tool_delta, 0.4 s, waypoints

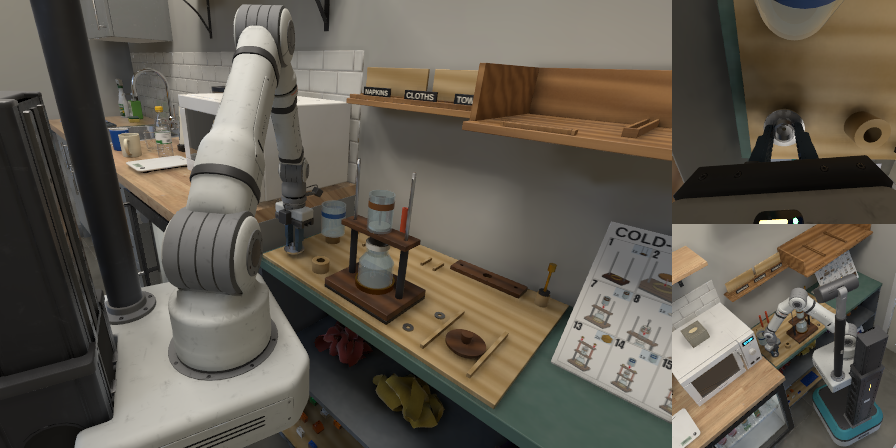R -106 475 942, -1 100 0, 75 1 -66, 29. Base. Camera 520, 1 40 92, 100 -4 0

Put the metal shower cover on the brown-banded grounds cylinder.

R472596369500500501488 B500500500
